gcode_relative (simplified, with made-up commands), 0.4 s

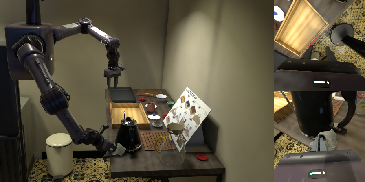R 480 -143 878, 70 44 -57, 53 -85 0, 4. L 474 224 1116, 0 0 -100, -80 -60 0, 46. Base. Camera 387 -1444 1640, 14 94 -31, 99 -13 6

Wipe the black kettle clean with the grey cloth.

T1 G91 G1 X12.5 Y2.7 Z37.2 A-0.1 B-0.2 C2.4 S5.6
